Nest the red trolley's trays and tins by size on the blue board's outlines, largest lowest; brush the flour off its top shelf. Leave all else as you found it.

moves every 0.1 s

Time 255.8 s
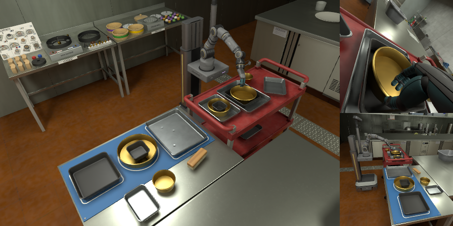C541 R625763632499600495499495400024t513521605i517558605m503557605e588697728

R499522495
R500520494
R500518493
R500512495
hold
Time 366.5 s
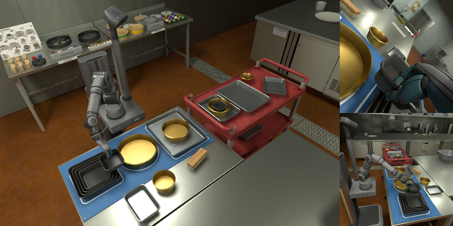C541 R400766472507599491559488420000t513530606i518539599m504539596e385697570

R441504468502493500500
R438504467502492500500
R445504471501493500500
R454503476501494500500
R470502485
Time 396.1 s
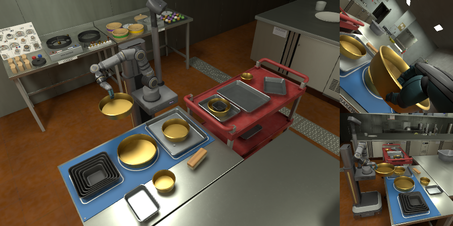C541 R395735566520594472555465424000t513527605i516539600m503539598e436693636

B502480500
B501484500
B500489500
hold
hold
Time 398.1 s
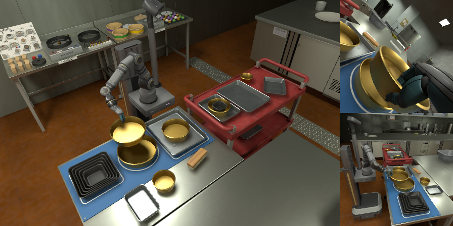C541 R415756533518595475555469422000t513527605i516539600m503539598e432695622

R538529459
R531523467500501500500
R520514478
R511507488
hold
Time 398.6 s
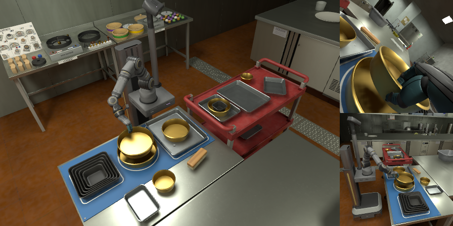C541 R427766519518596477555471422000t513527605i516539600m503539598e432698614

hold
hold
hold
hold
hold
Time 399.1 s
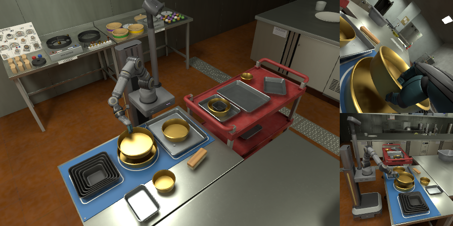C541 R427766518518596476555471422000t513527605i516539600m503539598e432698614

hold
R500498500
hold
hold
R500499500
hold
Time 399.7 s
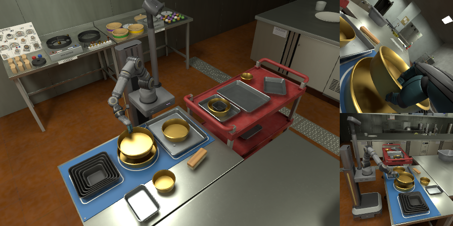C541 R427766518518596476555471422000t513527605i516539600m503539598e432698614

hold
R500508500500499500500
R500516500500499501500
R500524500
R501528500
R500528500
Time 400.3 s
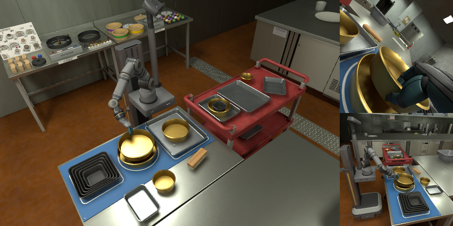C541 R427771518517596477555471422000t513527605i516539600m503539598e431699612

R501528500
R500526500500500501500
R501524500502500502500
R501518499506500505500
R502513499510500508500
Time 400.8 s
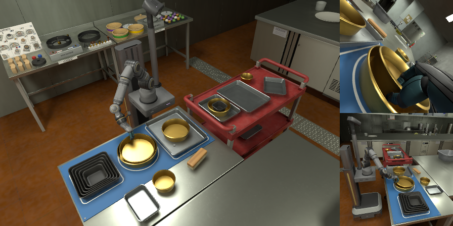C541 R427781518516596478556473422000t513527605i516539600m503539598e429702608

R501511498514500511500i501496498m501498499
R502510497516500512500i501493497m501497499
R501508497515500511500i500490495m501495499
R502507497512500510500t499520492i498487493m500492497
R501505498508500507500i496486492m500490495
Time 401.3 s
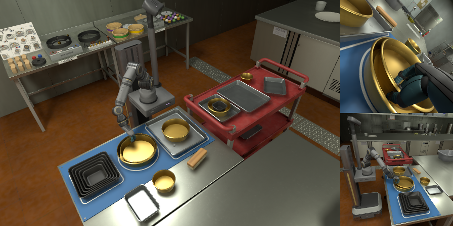C541 R427785518503600498558497419000t513528605i519540601m503540600e433703604

Rt498520493i498485491m500489493
hold
R500500500
hold
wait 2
R501499500501500500500t499517495i500500499m500501499
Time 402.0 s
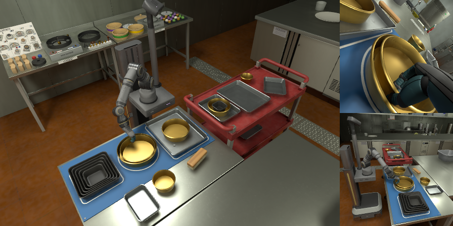C541 R427786518499600501558502419000t512526605i517537600m504536598e434704603

Rt500506499i500500499m500501500
Rt500499500i500500499
R500497499t500497500i500499499m500499500
R500489499t500497500i500500499m500501500
R500479500t500497499i500501500
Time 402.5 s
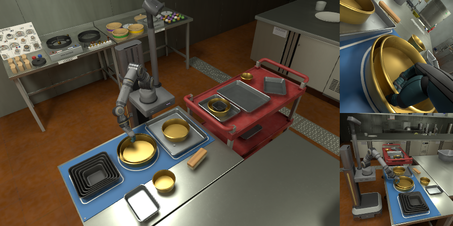C541 R428786518499600502558502419002t512524606i517539600m505538599e434704603

R500469500t500495499i500507502m501507501
R500461501t500494499i500513504m500513504
R499449501499500500500t500497500i501514505m500514505
R498438503t501500500i501511504m500512505
R497429504t501502500i501507502m499507503
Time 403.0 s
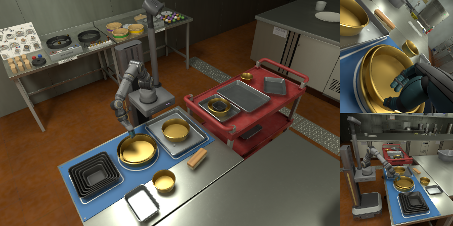C541 R427771518499600502558502419022t512519605i517553605m505553604e436701607

R497426505499499499500m499504502
R497434505m499502500
R497446504t500501500i500501500
R498465502i500501500
R499481501500500500500
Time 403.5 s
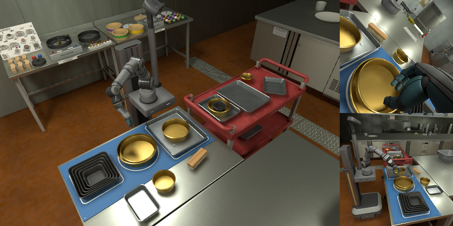C541 R426749520500600501559501419024t513520605i518557605m504557605e437698612

hold
hold
hold
hold
hold
B500505500
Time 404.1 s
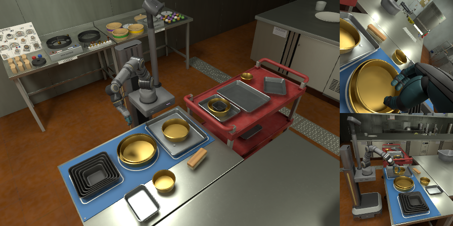C541 R426746520500600500559500419024t513521605i518557605m504557605e437698612

B499514500
B499525500
B498535500
B498545500
B497554500
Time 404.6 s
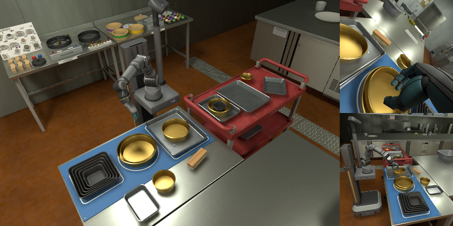C541 R438746530500600501559500419024t513521605i518557605m504557605e447698620

B497561500
B497567500
B497571500
B496574499
B496575499
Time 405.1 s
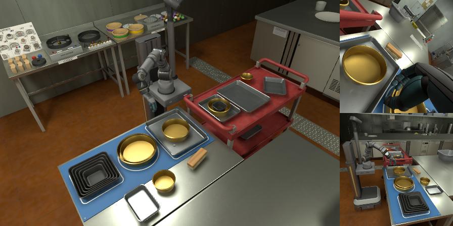C541 R465746551500600501559501419024t513521605i518557605m504557605e473698641

B496575500
B496574500
B496570500
B497565500
B497558500
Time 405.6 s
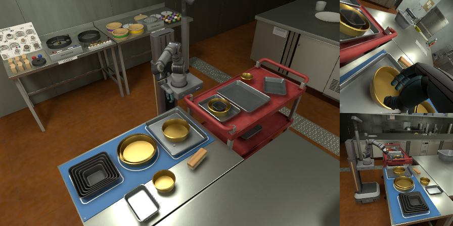C541 R492746573500600500559500419024t513521605i518557605m504557605e500698663

B498550500
B498541500
B499532500
B499521499
B499510500
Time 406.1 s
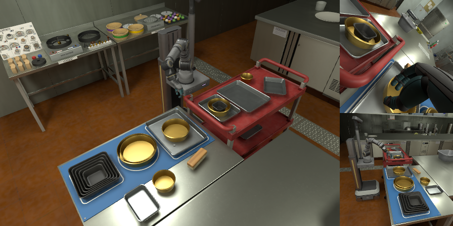C541 R505745584500600500559500419024t513521605i518557605m504557605e515698675

hold
hold
hold
hold
R511500501
R524501501
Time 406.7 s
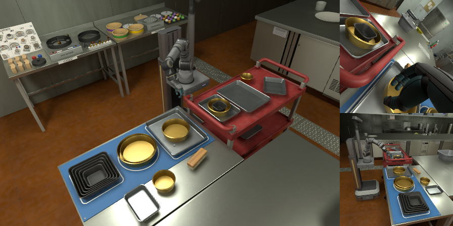C541 R505746584500600500559500419024t513521605i518557605m504557605e516698676

R543502502499500499500
R557502504
R568503505498500499500
R573503505498500499500
R575503505498500499500
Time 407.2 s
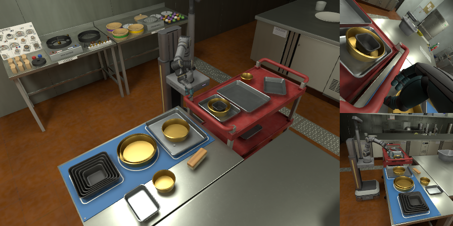C541 R525747584501600499558499419024t513521605i518557605m504557605e521695681

R576503505498500498500
R575505505
R575509505498500498500
R572517505
R567525505
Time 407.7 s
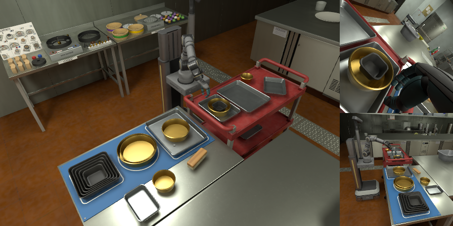C541 R550748585502600497558496419024t513521605i518557605m504557605e526694683

R556528504
R544527503
R528519502
hold
R506504500
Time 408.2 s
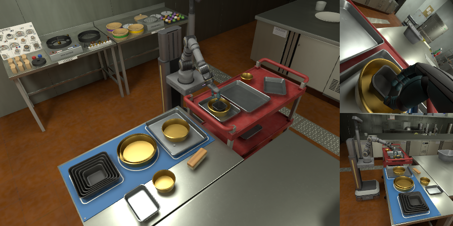C541 R569758586503600496558495419024t513521605i518557605m504557605e530695681

hold
hold
hold
R501508498500501500500
R502515496500502500500
R503522496
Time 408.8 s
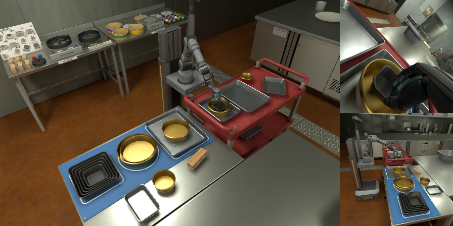C541 R570760586503600496558495419024t513521605i518557605m504557605e530696680

R502525496
R502524497
R502523496
R503521496
R503518496
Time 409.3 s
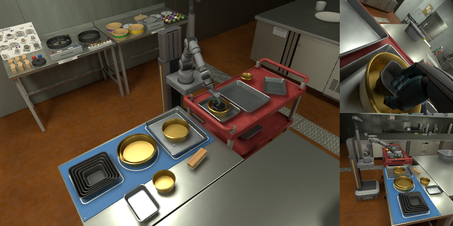C541 R570768584503600496557495418024t513521605i518557605m504557605e531697677

R502513497
hold
hold
hold
hold
Rt500507500i500494500m500493500
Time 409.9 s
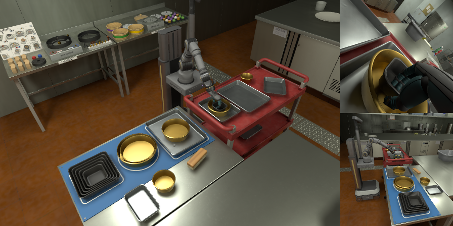C541 R571772583503600496557495418024t513521605i518557605m504557605e532698675

Rt501515499i500484495m500485493
Ri500484494m500485492
Ri499484493m500485491
Rt501507499i498485492m501487490
Rt501511497i498486491m501487490
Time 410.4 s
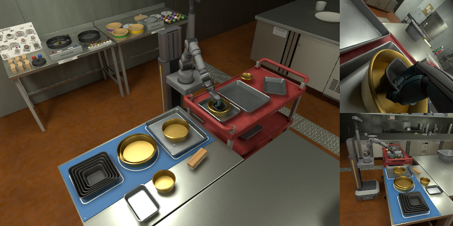C541 R571772583503600496557495418000t514531605i518542600m503542598e532698675

Rt501517494i499486490m501489490
Rt501523491i498487490
Rt501527489
Rt501529488i499488492m500492493
Rt501530487
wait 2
R500491499499500500500
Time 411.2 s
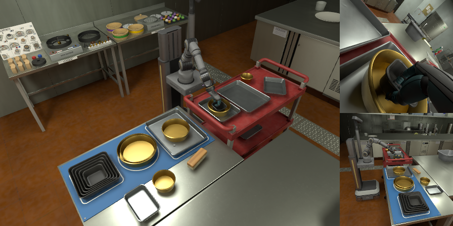C541 R571772583503600496557495418000t514529605i517539598m504539595e532698675

R500480499499500499500
R500466499498500499500
R500455500498500498500
R500446501498500498500
R499440500498500498500
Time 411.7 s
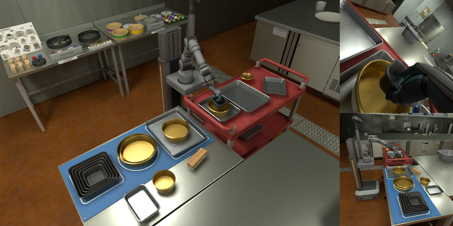C541 R571758583505600493557492418000t514529606i517539598m504539595e531696679

R499444500
R499454500498500499500
R500470500
hold
hold
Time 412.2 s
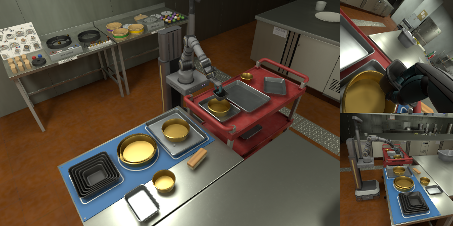C541 R571744583506599492557490418000t514529606i517539598m504539595e530695682

hold
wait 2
B500499500
B500494500
B500488500
B501480500
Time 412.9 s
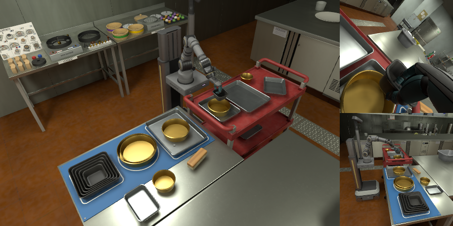C541 R570744582505599491557490418000t514529606i517539598m504539595e528695681

B501474500
B501467500
B501461499
B502455499
B502449500
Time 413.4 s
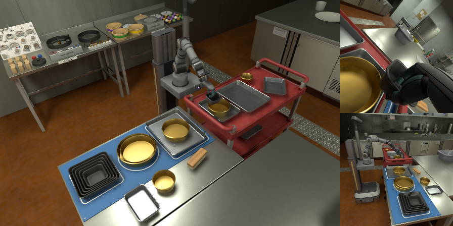C541 R556744572505599491557490418000t514529606i517539598m504539595e515695671

B502444500
B502439500
B502435499
B502431500
B502428499
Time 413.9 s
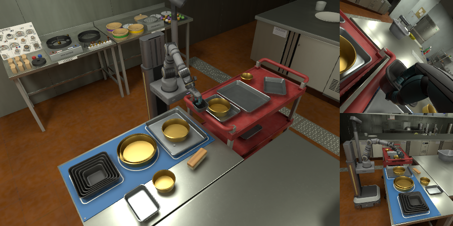C541 R535744555505599491556490418000t514529606i517539598m504539595e491695652

B502425500
B502422499
B503420500
B503419499
B503419500
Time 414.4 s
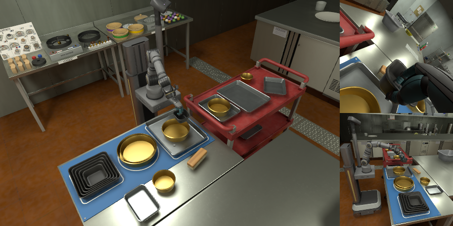C541 R504744532506599491556490418000t514529606i517539598m504539595e460695629

B502420499
B502420499
B502422499
B503423500
B503426500
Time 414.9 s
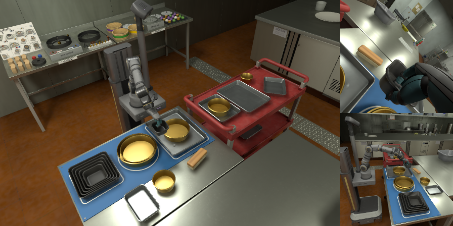C541 R469744506506599491556490418000t514529606i517539598m504539595e429695605

B502429500
B502433499
B502437499
B502441499
B502446500
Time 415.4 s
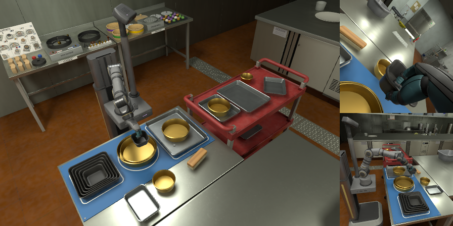C541 R443744486506599491556490418000t514529606i517539598m504539595e403695585

B501452500
B501458500
B501464500
B501470500
B501477500
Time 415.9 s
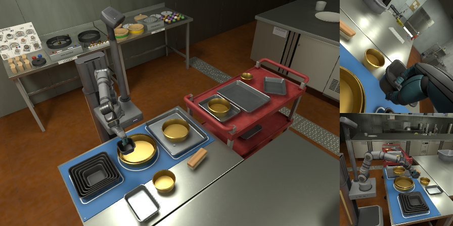C541 R428744474506599491556490418000t514529606i517539598m504539595e387695573

B501484500
B501491500
hold
hold
hold
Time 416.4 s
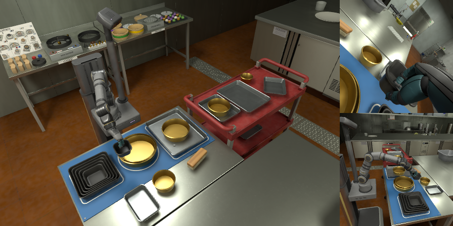C541 R423744471506599491556490418000t514529606i517539598m504539595e383695570

hold
hold
R492504497
R482510493501499500500
R467518488501499499500
R456525483502498499500
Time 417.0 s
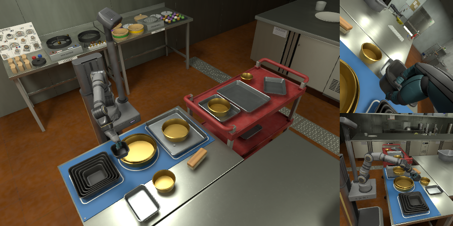C541 R418747469506600492557490418000t514529606i517539598m504539595e382695569

R447529481502498498500
R443532479
R441533479502498498500
R441533478
R441533479502498499500
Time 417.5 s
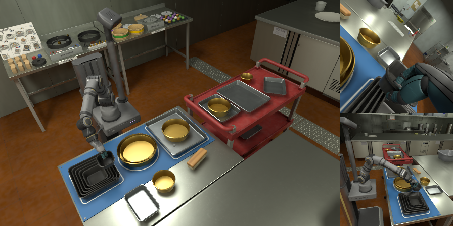C541 R397759462508600495558491419000t514529606i517539598m504539595e377698562

R443532479502498499500
R450528482501498499500
R460523485
R474514491500499499500
hold
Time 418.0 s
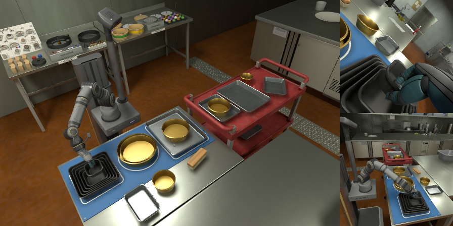C541 R381768457509599496560491421000t514529606i517539598m504539595e370704553

hold
hold
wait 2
R500507499500499502500
R499515499500499503500
R499523500
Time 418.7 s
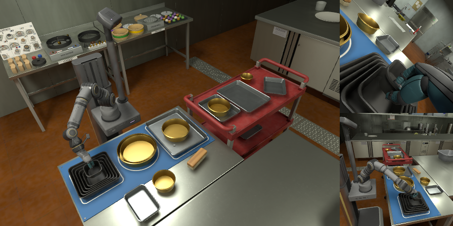C541 R380769457509600496560492421000t514529606i517539598m504539595e370705552

R500527500
R500528500499500501500
R500528500
R500526500501500502500
R501521500503500503500
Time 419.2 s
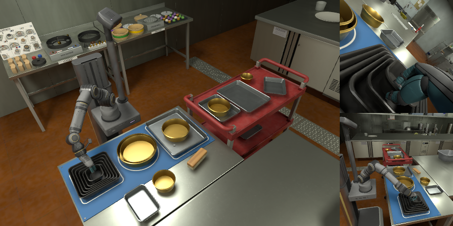C541 R379779457507600496561493421000t514529606i517539598m504539595e369707550

R502516499505500505500
R502511498507500505500
R501506498506500505500
hold
hold
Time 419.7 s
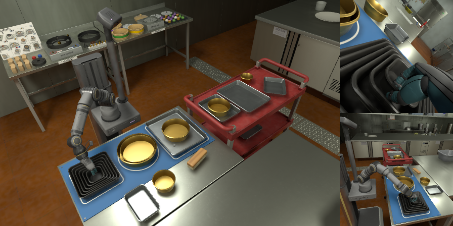C541 R380784456502600502561501421000t514529605i517539598m504539595e371710547

Rt501525490i499489493
hold
hold
R501503500t500513496i499494497m500495497
Rt500501500i499500500m500499500
R501502500t500499500i500501500m500501500
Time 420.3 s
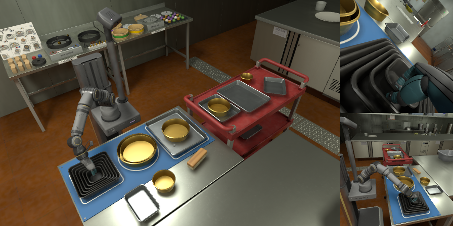C541 R380784456501600503561502421000t513528606i516540599m504540595e371710547

R500499500t500499500i502502500m500502500
R500491500t500499499i501502500m500502500
R500481500t500498500i500503501m500504502
R500470500t500491499i501513504m500511506
R500461501i501515505m500513508
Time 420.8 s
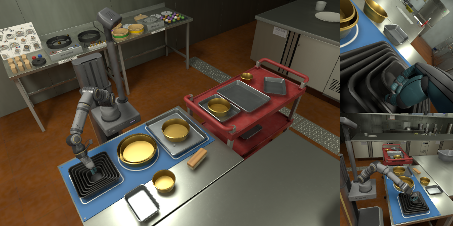C541 R380780456501600504561503421008t513524605i517545600m504545597e372709547

R499451502499501500500t499493499
R498440503t499498499i500505502m499507504
R497432504498502500500t499501500m499504503
R497429505498502501500t500503500i500501501
R497436505498502501500
